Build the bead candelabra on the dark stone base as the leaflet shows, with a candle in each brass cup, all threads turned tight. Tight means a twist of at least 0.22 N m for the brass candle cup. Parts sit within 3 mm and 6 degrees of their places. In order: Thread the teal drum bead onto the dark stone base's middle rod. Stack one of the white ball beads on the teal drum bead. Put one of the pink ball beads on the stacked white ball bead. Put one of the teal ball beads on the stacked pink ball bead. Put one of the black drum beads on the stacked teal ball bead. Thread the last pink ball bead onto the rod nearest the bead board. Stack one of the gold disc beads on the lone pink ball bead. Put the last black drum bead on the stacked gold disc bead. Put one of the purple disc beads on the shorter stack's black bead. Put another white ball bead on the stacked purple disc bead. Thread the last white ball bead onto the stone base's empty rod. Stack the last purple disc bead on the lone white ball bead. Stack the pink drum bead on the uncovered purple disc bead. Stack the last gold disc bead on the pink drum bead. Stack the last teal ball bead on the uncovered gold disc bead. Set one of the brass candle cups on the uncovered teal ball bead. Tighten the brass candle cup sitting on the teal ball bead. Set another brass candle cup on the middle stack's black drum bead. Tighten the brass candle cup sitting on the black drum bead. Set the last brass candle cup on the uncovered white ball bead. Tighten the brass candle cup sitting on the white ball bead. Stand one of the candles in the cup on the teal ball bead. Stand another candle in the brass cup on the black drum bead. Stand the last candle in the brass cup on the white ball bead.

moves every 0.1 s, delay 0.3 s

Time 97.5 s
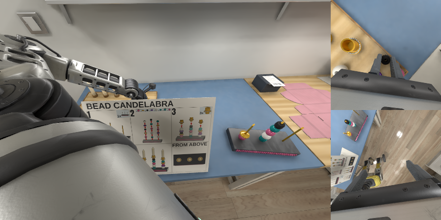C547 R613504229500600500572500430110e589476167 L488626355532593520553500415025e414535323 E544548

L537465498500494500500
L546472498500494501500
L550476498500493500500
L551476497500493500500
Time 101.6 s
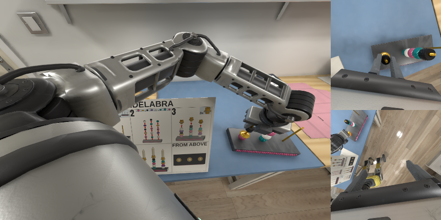C548 R613504229500600500572500430110e589476167 L592606317518593533588500453025e518535323 E544548

L500500500
hold
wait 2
L500481500
L499461501500501500500
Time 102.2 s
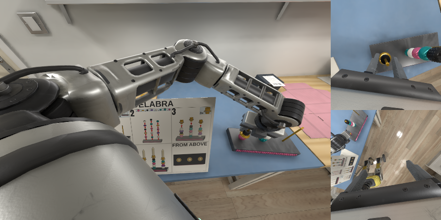C547 R613504229500600500572500430110e589476167 L592611317518593533588500452037e518538323 E544548

L497454506501505500500e488470510
L493459514501509500500
L488473528500511500500
L482488539500512500500
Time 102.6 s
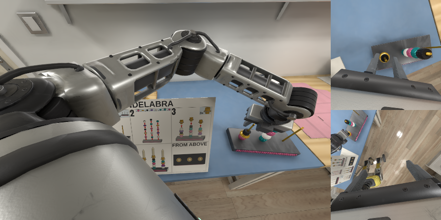C547 R613504229500600500572500430110e589476167 L591600317518593533587500450037e517533324 E544548

L479499544500512500500
L479505545500512500516
L478508545500513500500
L477508545501513499500
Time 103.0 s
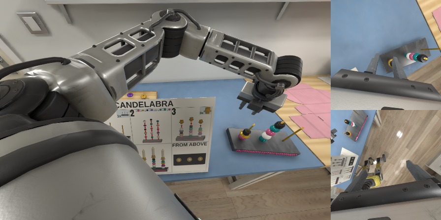C548 R613504229500600500572500430110e589476167 L585590331524592530577500436037e506525332 E544548

L473508543501512499500
L468510539500512500500
L463511533500512500500e461505508
L459511527501512499500e457504506
